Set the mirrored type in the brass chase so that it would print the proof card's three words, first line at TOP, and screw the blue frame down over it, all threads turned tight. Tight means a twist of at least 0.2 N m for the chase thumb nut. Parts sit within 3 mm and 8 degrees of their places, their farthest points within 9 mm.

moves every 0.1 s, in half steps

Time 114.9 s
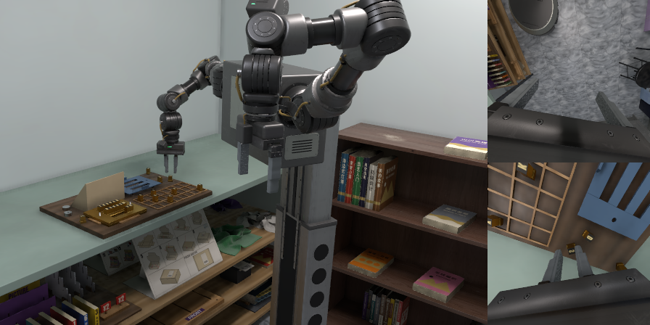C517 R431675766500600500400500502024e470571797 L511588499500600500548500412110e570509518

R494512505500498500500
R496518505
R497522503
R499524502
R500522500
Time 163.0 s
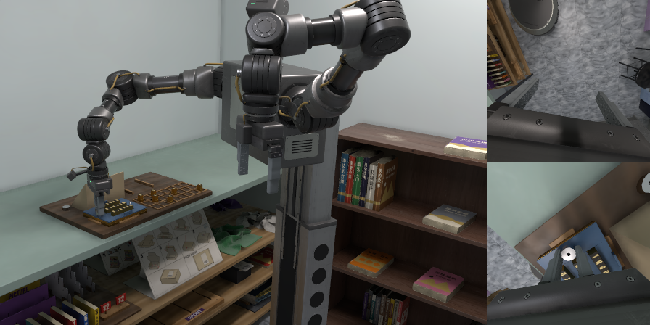C517 R384679662500600500448500585024e395579714 L511588498500600500548500412110e570509518

R499500502500532500500
R499500502500446500500
R500500500500390500500
R500500500500376500500
R500500500500376500500
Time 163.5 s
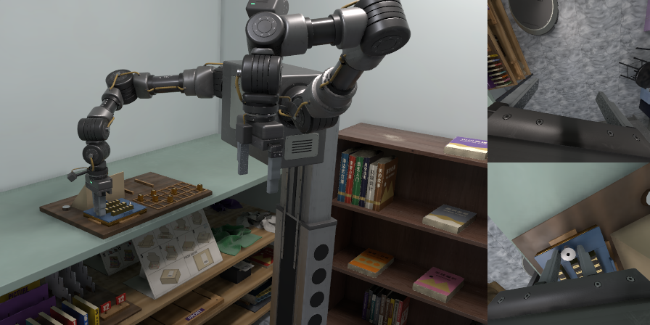C517 R384679663500600500429500570032e395577713 L511588499500600500548500412110e570509518

R500498500500376500500e497476489
R502500501500376500500
R500500500500392500491
R500500500500470500500
R500498500498556499500e500506506
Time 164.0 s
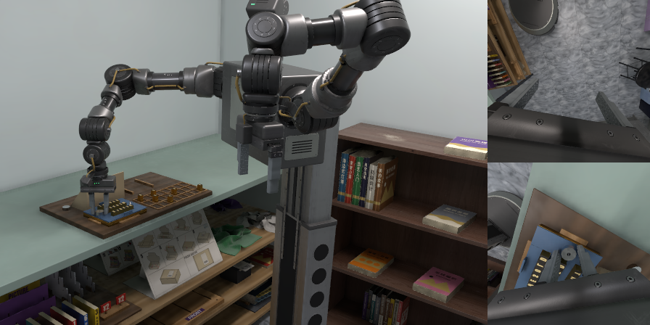C517 R384679662500600500400500495027e394573710 L511588498500600500548500412110e570509518

R500500500500608500500
R500500500500622500500
R499500502500624500500
R499500502500626500500
R499500502500624500500e502518507
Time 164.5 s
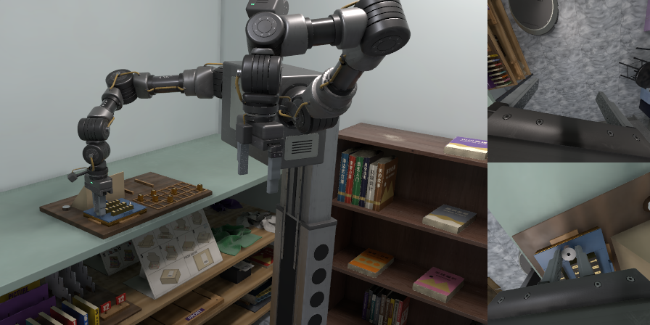C517 R384679662500600500440500580026e395578713 L511588498500600500548500412110e570509518

R499500502500610500507
R499500502500534500500
R499500502500450500500
R501500498500396500500
R501500498500384500500
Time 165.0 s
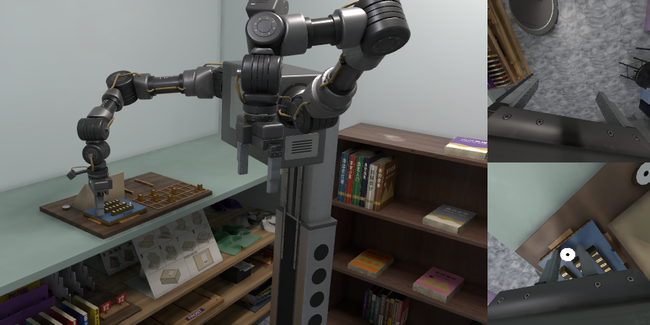C517 R384679663500600500447500585033e395579713 L511588499500600500548500412110e570509518

R501500498500382500500e497478489
R500498500500382500500
R502498501500382500500
R500498500500390500500
R500500500498426499500
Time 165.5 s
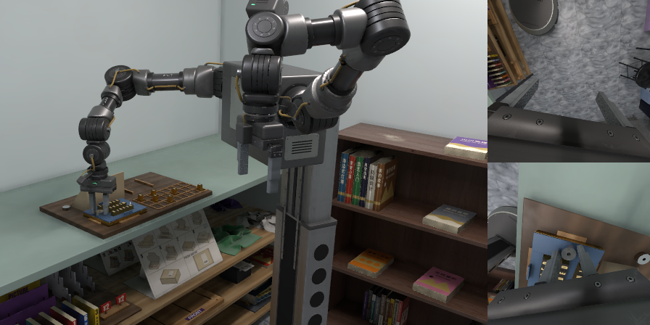C517 R384679662500600500400500504033e394574711 L511588499500600500548500412110e570509519

R499500502500466500500
Re499492496
hold
hold
hold
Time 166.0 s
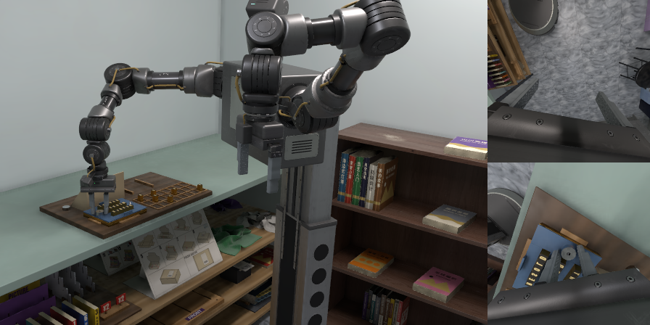C517 R384679663500600500401500489033e394572710 L511588498500600500548500412110e570509518

R500500500500544500490
R500500500500588500500
R500500500500616500500
R500500500500618500500
R500500500500618500500
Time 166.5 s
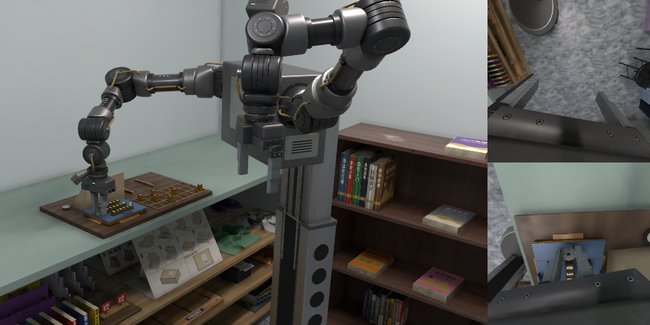C517 R384679662500600500415500553024e395576712 L511588499500600500548500412110e570509518

R500500500500618500500e502516507
R500500500500618500500
R500500500500602500508
R499500502500528500500
R499500502500444500500
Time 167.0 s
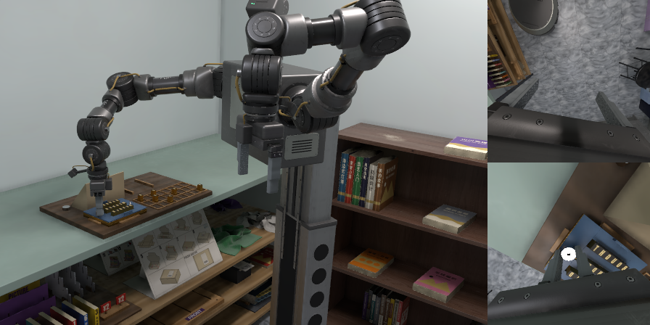C517 R384679662500600500477500597028e395580714 L511588498500600500548500412110e570509518

R500500500500390500500
R501500498500376500500
R500500500500376500500e497474489
R500500500500376500500
R500498500500376500500
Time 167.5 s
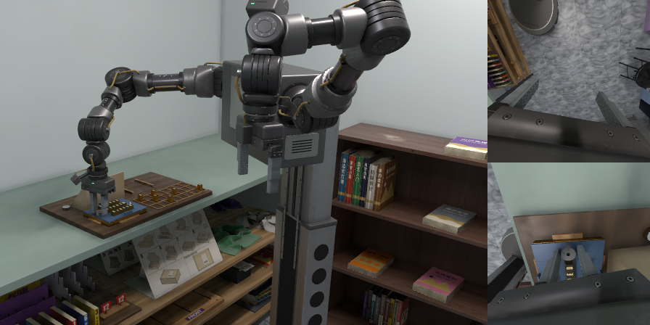C517 R384679662500600500407500536032e395575711 L511588498500600500548500412110e570509518

R502498501500390500491
R502500501498468499500
R500500500498556499500
R500500500500610500500e502518509
R500500500500624500500
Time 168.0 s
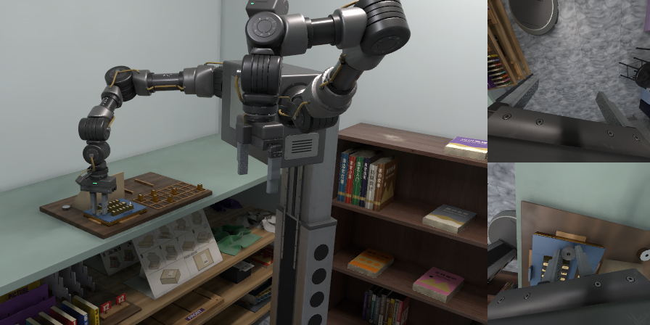C517 R384679663500600500404500529025e395575712 L511588499500600500548500412110e570509518

R500500500500624500500
R500500500500624500500
R500500500500624500500e502516507
R499500502500610500507
R499500502500532500500
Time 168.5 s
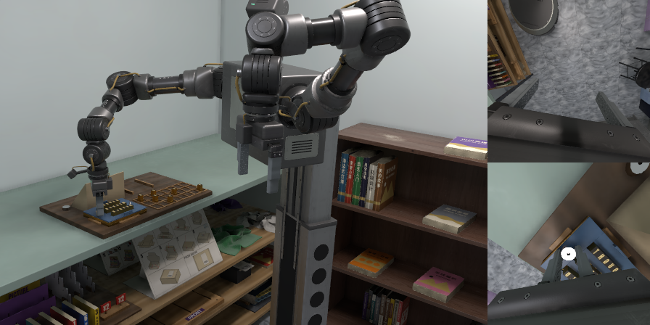C517 R384679662500600500474500597025e395580714 L511588499500600500548500412110e570509518

R499500502500446500500
R500500500500390500500
R500500500500376500500
R500500500500376500500e497476489
R500498500500376500500
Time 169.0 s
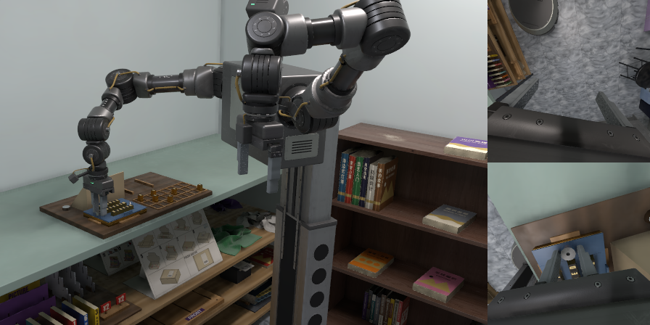C517 R384679663500600500416500554032e395577712 L511588499500600500548500412110e570509518

R500498500500376500500
R500498500500390500491
R500500500498470499500
R500500500498556499500e499506502
R502502501500610500500
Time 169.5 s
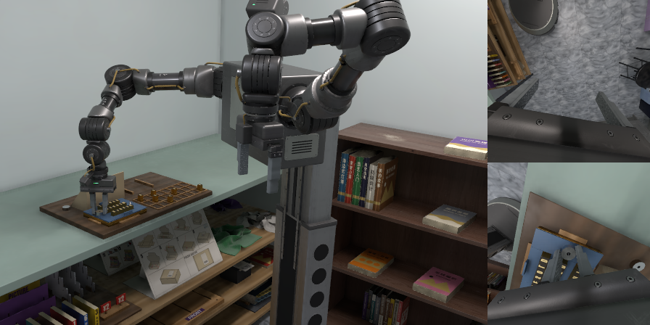C517 R384679662500600500400500509026e395574711 L511588498500600500548500412110e570509518

R500502500500624500500
R500500500500624500500
R500500500500624500500
R499500502500624500500
R499500502500610500507
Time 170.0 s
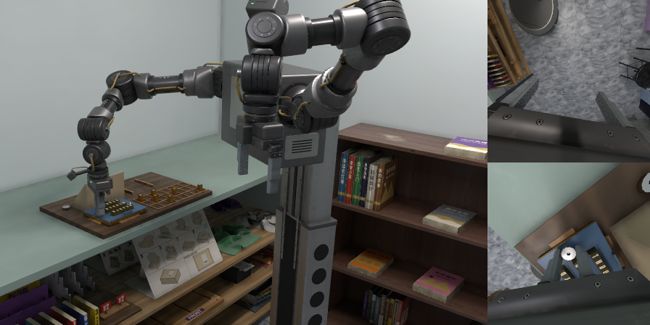C517 R384679662500600500448500585026e395579714 L511588498500600500548500412110e570509518

R499500502500532500500e500504500
R499500502500446500500
R499500502500390500500
R499500502500376500500
R499500502500374500500e496474486
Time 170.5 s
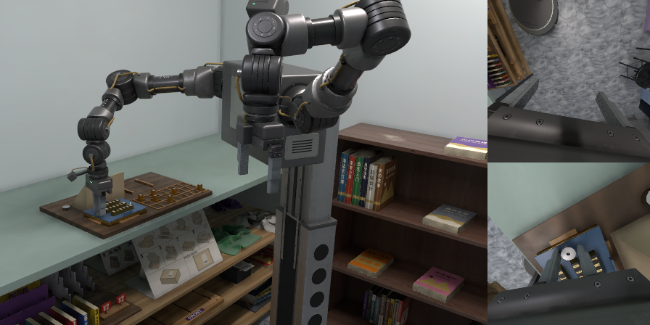C517 R384679663500600500429500571033e395578713 L511588498500600500548500412110e570509518

R500500500500376500500
R501500498500376500500
R501500498500392500490
R500500500500468500500
R500498500500554500500
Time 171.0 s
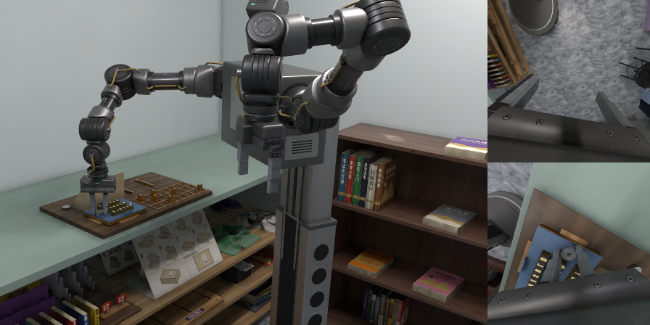C517 R384679662500600500400500494024e394573710 L511588498500600500548500412110e570509518

R501500502500610500500e502516509
R501500502500624500500
R501500502500626500500
R499500502500624500500
R499500502500624500500
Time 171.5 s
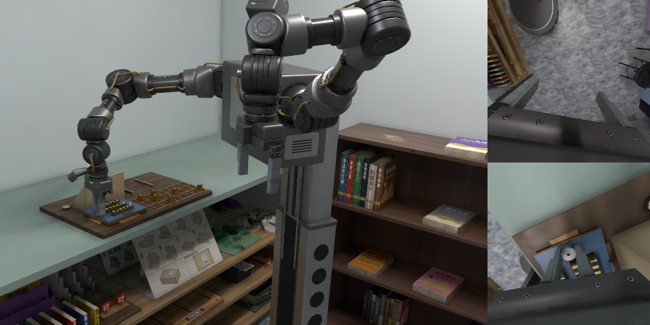C517 R384679662500600500440500580024e395578713 L511588498500600500548500412110e570509518

R499500502500608500508
R499500502500532500500e500502500
R499500502500446500500
R501498498500390500500
R501498498500376500500
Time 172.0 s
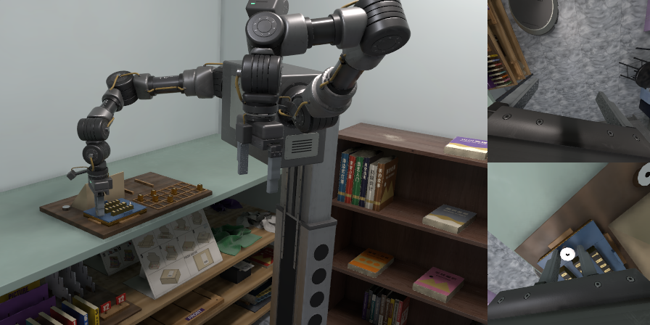C517 R384679663500600500445500584032e395579713 L511588499500600500548500412110e570509518

R500498500500376500500e496476486
R502500501500376500500
R502500501500376500500
R500500500500392500491
R500500500498468499500
